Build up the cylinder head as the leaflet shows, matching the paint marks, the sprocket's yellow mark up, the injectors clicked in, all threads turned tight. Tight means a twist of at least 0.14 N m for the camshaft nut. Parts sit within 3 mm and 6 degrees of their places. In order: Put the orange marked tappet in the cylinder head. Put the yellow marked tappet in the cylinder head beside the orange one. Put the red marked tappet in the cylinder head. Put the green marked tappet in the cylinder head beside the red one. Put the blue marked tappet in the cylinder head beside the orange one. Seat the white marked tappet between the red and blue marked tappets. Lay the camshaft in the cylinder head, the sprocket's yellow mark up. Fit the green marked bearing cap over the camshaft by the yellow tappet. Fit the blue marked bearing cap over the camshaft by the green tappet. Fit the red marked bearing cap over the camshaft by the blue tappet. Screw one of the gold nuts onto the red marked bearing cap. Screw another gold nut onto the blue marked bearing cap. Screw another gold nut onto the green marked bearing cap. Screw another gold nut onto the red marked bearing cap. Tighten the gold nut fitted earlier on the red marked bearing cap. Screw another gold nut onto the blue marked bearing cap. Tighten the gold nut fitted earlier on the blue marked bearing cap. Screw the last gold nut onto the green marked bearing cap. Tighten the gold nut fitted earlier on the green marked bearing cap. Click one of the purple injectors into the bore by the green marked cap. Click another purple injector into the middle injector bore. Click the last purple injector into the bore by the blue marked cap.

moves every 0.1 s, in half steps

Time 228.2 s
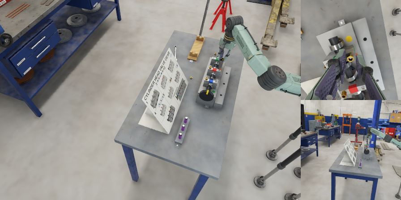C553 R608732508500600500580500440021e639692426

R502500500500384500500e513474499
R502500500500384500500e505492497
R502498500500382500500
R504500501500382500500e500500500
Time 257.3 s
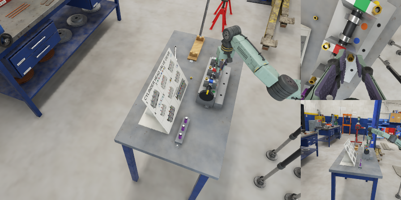C553 R599732486500600500598500518021e644689409

R502498500500386500500
R502500500500384500500
R501500502500384500500e500502502
R501500504502384500500
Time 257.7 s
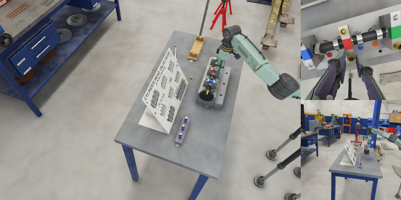C553 R600732486500600499551501586021e644688409

R499502504502384500500e498506501
R500500502500384500500
R500500502500384500500e497502503
R500498502500382500500e498504501
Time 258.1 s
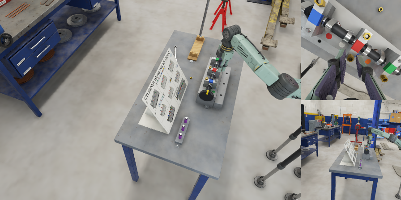C553 R600732486500600500468500595021e644688410

R500500502500384500500
R498500501500390500486e498504501
R498500501500422500500
R498502500500462500500
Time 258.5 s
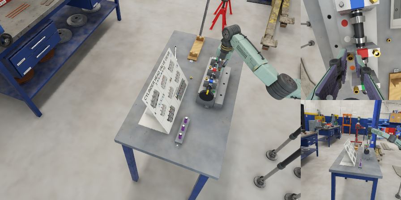C553 R600732487501600500412501548014e643689410

R498500500500484500500
R500500502502504500500
R500500500501548502500
R500502500500594502500
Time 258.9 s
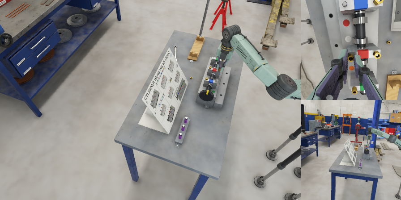C553 R600732487500600500416500554012e643690410

R500502500500616500500e488528499
R500502500500620500500
R500502500500620500500e492522500
R500502498500622500500
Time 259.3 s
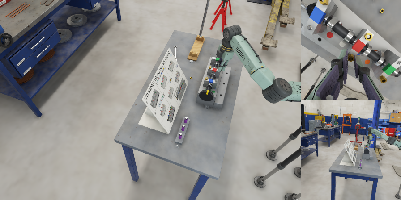C553 R600732486500600500485500599012e641696410

R500502498500622500500e492522500
R499502498500620500500e498504500
R498502500500618500500e502494499
R498502500500618500500
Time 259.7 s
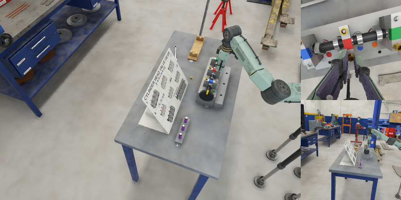C553 R600732486500600500567500574012e640698409

R498502500500618500500e500500500
R498502500500618500500e502492499
R498502500500618500500
R498502500498616500500e500502502
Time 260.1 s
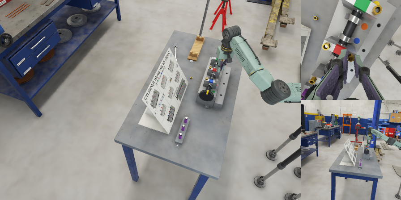C553 R599732485500600500600500496012e640699410

R498502500500618500500e504490499
R498502501500616500500
R498502501500616500500e497506503
R498502501500618500500e502494500
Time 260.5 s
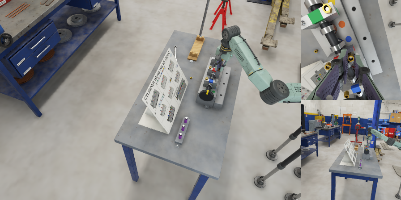C553 R599732486500600500569500428012e640699410

R498502501500616502500e500500500
R500502502500618502500e498504501
R500502502500620500500e502494500
R500502502500620500500
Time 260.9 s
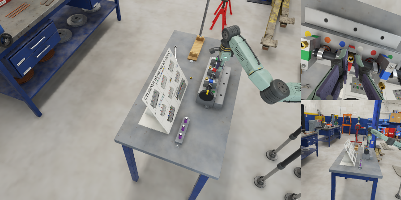C553 R599732486500600500479500402012e640698410

R500502502500616500500e493514504
R500502502500612500500
R500502502500570500500
R500502500500526500500
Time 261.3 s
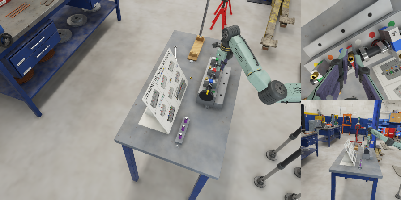C553 R599732487500600500420500441012e638701411

hold
R498502500
R498502500500500500510
R498502500500500500509
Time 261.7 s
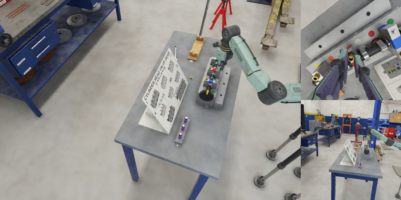C553 R599732486500600500418500443013e638701411

hold
hold
R502498500500492500500
R500498500500452500500e507484497
